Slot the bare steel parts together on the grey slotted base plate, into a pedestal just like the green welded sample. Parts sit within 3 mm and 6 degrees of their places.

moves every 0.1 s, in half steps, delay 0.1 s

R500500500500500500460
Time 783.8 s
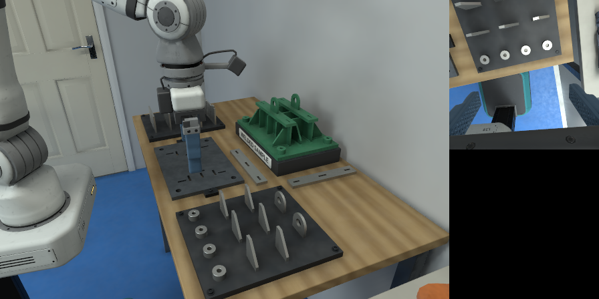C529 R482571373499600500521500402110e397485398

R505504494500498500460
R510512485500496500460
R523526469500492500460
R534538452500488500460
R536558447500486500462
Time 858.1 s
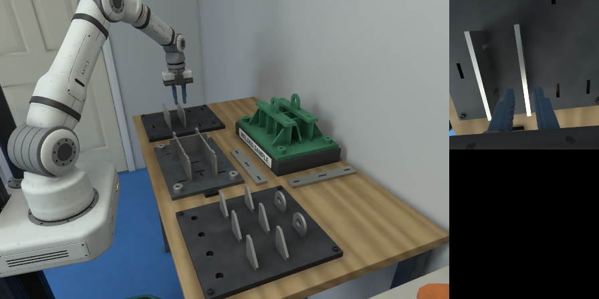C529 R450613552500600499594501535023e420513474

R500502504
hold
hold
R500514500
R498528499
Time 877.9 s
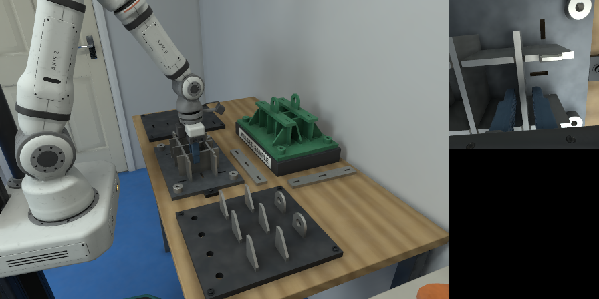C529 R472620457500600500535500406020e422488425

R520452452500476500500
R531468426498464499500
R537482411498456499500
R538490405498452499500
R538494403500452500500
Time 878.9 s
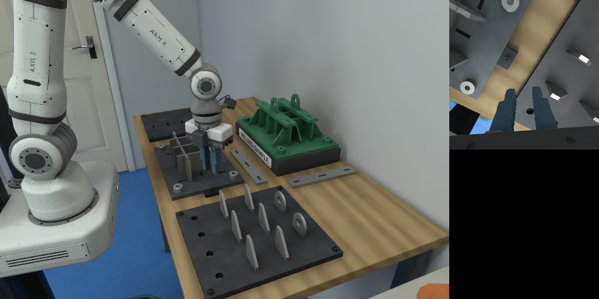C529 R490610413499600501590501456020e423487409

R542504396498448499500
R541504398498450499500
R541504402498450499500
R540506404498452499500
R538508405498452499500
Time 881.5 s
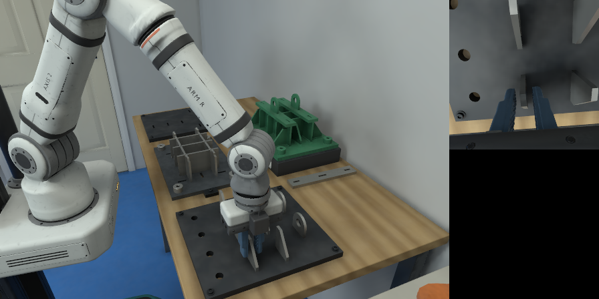C529 R508627367499600500594501534014e448501389

hold
hold
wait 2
R500496500
R500494500
R500488500
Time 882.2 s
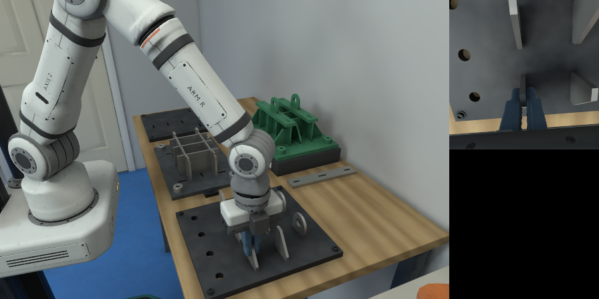C529 R508626367499600500594501534005e448501389

R500486500
R500482500
R499480502
hold
R500494500
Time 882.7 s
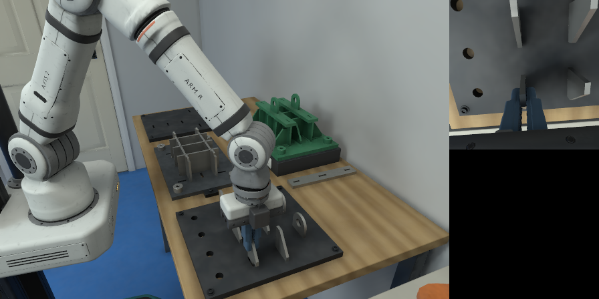C529 R508623368499600500594501534005e446499390

hold
hold
R499484502
R498464504
R493438510500504500500
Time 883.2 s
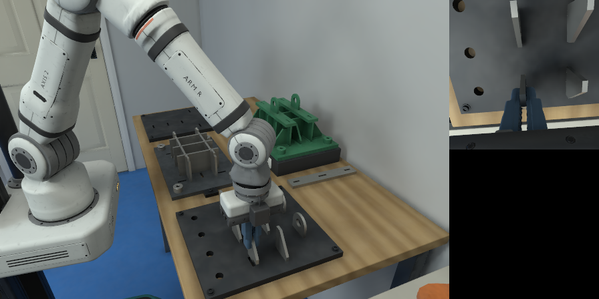C529 R508618368499600500594501534005e444498390

R486422520500512500500
R474430538500524500500
R462452557500534500500
R450474576500544500500
R441484589500552500500
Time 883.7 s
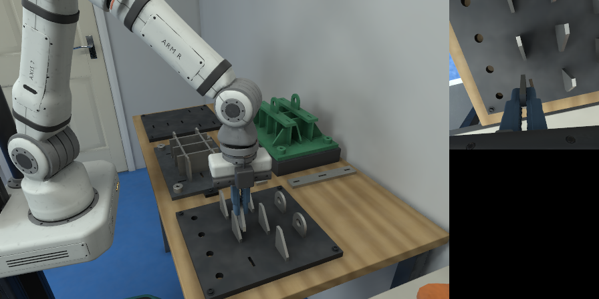C529 R499605381500600499600500506005e430490398

R436490595502556501500
R435492597502558501500
R437492598502558501500
R437492598502558501500
R437492598503558499500
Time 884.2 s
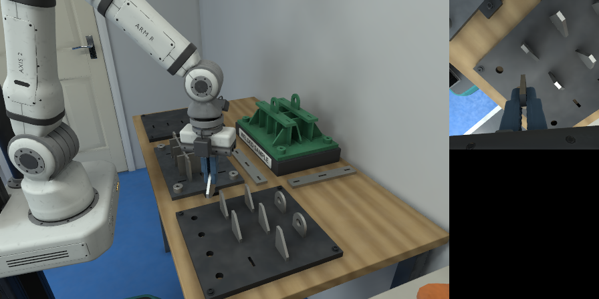C529 R484603404500600499592500461005e413485407

R437492598503558499500
R434492599502558501500
R436494600502558501500
R442504596502556501500
R450516593502554501500
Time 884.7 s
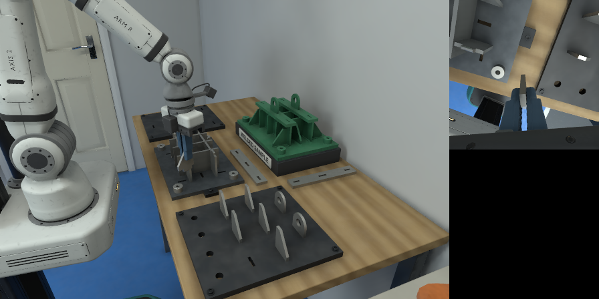C529 R468602428500600499561499421005e400483409

R460540583502546501500
R470560568502536501500
R483576545504524502500
R494578529502516501500
R501566516
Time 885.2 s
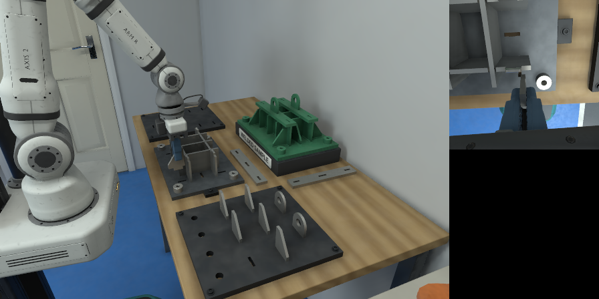C529 R461617443499600499536500407005e411485417

R504546509
R504524502
hold
R500500500
hold
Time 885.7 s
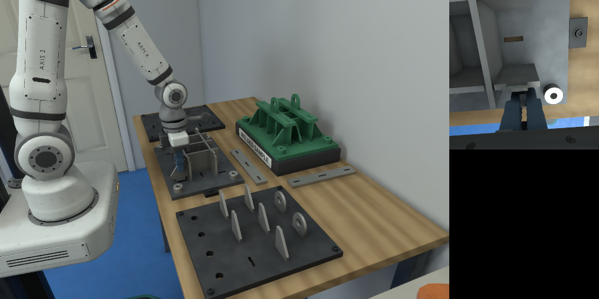C529 R462624444500600499535500406005e418487421

hold
R504500502
R505500503502500501500
R505502503
R503504499
R500506500
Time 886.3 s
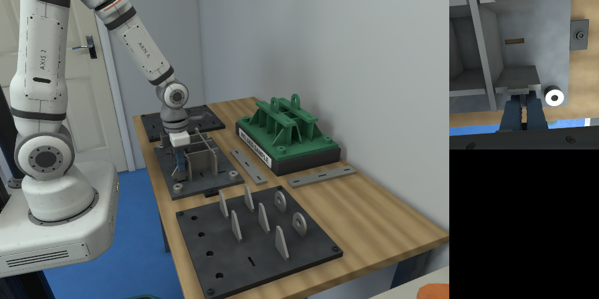C529 R463624445499600500535500406005e419487421

R500510500
R500512500
R500512500
R500510500
R500508500
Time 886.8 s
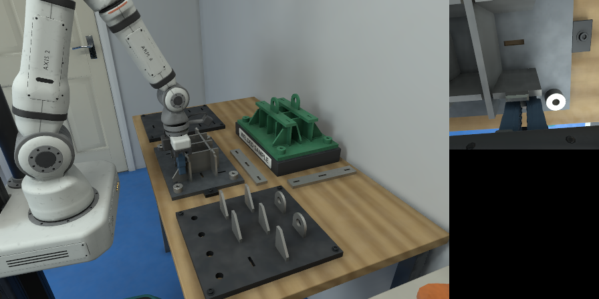C529 R463627445499600500535500406005e422488423

R500506500
hold
hold
R500500500
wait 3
R500500500500500500510
hold
hold
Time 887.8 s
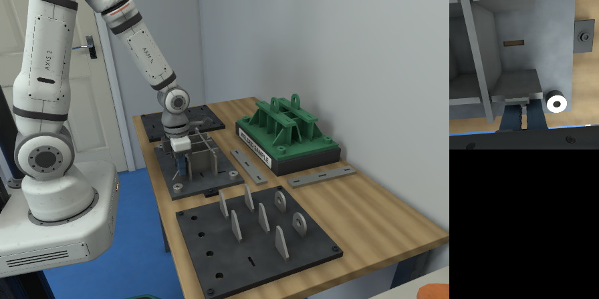C529 R463628445499600500535500406007e422488423

hold
hold
hold
R500494500
R500482500
R498462499
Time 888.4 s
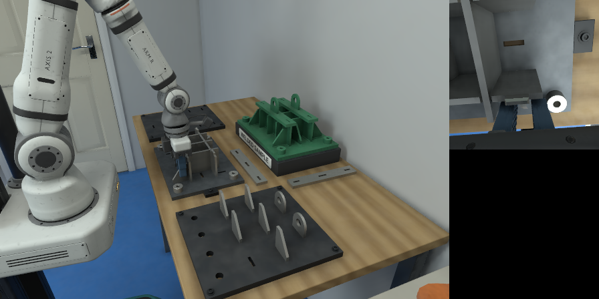C529 R463626445499600500535500406015e421488422

R499440497
R502426496500498500504
R508430488500492500500
R516446477500482500500
R529472456498466499500
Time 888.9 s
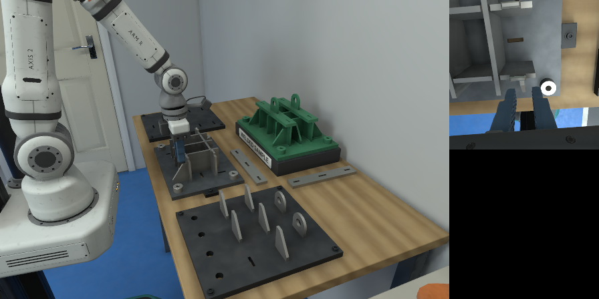C529 R464611442499600500540501409019e407484414

R541494438498452499500
R553504419498438499500
R563504408500430500500
R564504405498424499500
R565506403498424499500
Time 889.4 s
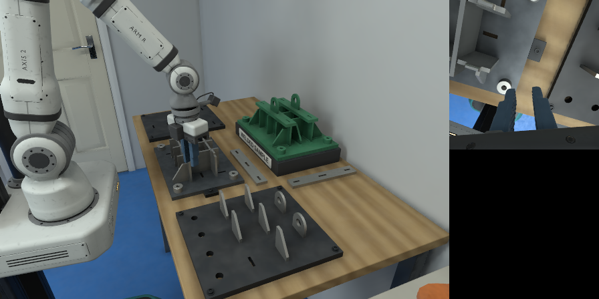C529 R478610422499600501582501443019e414485411

R563506404498424499500
R563504404498426499500
R561506408498428499500
R559510411498430499500
R554514416498434499500
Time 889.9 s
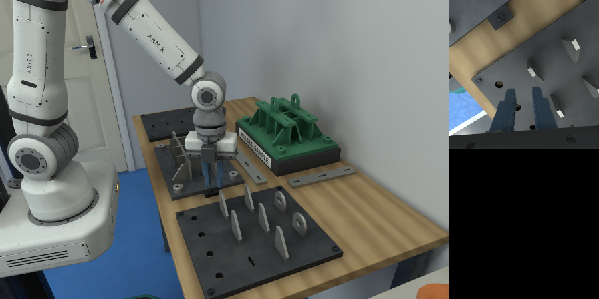C529 R493612399499600501600501504019e427488404

R546516427498444499500
R533520449498460499500
R519518472498476499500
R508510488
hold
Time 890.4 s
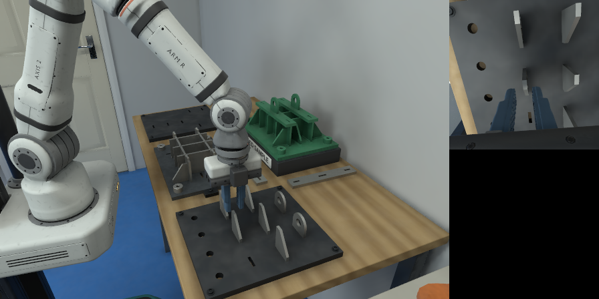C529 R501615387499600501594501535019e435492400

hold
R502512501
R503526499
R501540498
R500546500
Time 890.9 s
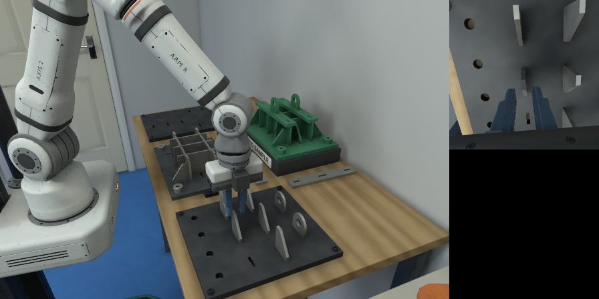C529 R501620387499600500594501535019e439494399

R500542500
R500534500
R498518499
hold
R500500500
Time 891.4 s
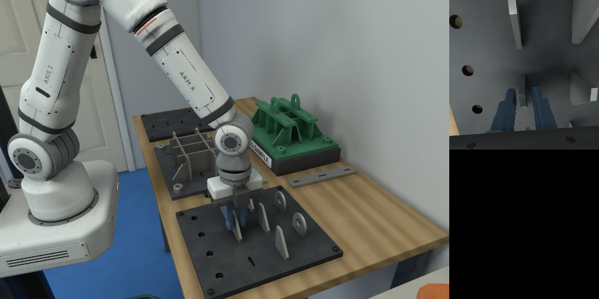C529 R501627387499600500594501534019e443496398

R500500500498500499480
hold
hold
hold
hold
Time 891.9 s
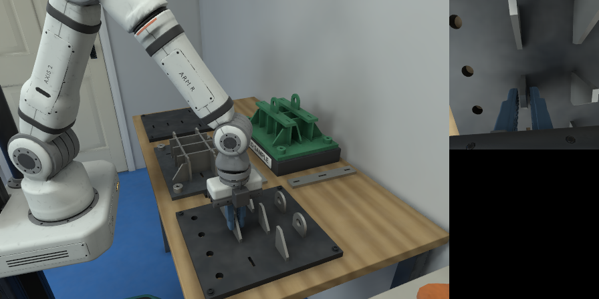C529 R501627387500600499594501534006e443496398

hold
hold
R500496500
R500494500
R500488500
R500486500
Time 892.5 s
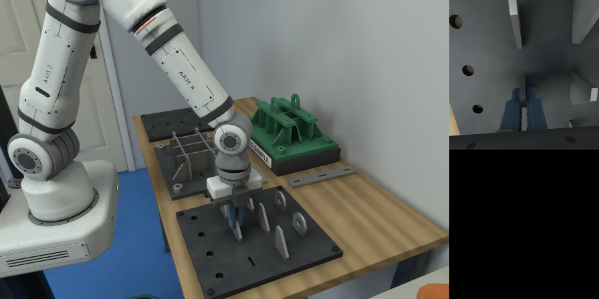C529 R501626387500600499594501534005e442496398

R500482500
R500482500
R500486500
hold
hold
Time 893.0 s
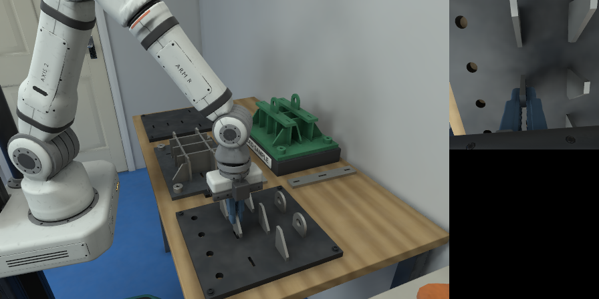C529 R501623387500600499594501534005e440494399

hold
R499486502
R498468504
R496444512
R490430524
R482430545
